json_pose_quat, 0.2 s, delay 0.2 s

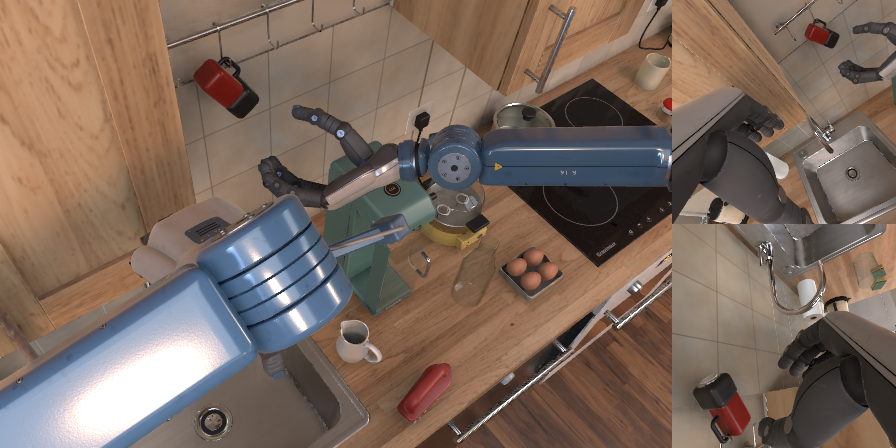R 892 -208 586, 90 40 20, -10 61 -78, 76, tips 21 18 176, 30 115 178, 6 115 178, -18 116 173, -39 119 155. L 601 58 733, 0 0 -100, -100 0 0, 136, tips 21 15 175, 30 -148 177, 6 -149 178, -18 -150 173, -40 -147 146. Camera 286 196 1330, 46 -39 -80, -59 -81 6
{"right": {"position": [0.892, -0.208, 0.586], "rotation": [0.749, -0.395, 0.496, -0.193], "gripper": 0.076, "thumb": [0.021, 0.018, 0.176], "index": [0.030, 0.115, 0.178], "middle": [0.006, 0.115, 0.178], "ring": [-0.018, 0.116, 0.173], "little": [-0.039, 0.119, 0.155]}, "left": {"position": [0.601, 0.058, 0.733], "rotation": [0.000, -0.708, 0.707, 0.002], "gripper": 0.136, "thumb": [0.021, 0.015, 0.175], "index": [0.030, -0.148, 0.177], "middle": [0.006, -0.149, 0.178], "ring": [-0.018, -0.150, 0.173], "little": [-0.040, -0.147, 0.146]}}

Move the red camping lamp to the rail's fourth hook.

{"right": {"position": [0.922, -0.203, 0.578], "rotation": [0.730, -0.308, 0.580, -0.190], "middle": [0.006, 0.116, 0.178]}, "left": {"position": [0.600, 0.059, 0.733], "rotation": [0.000, -0.708, 0.707, 0.001]}}
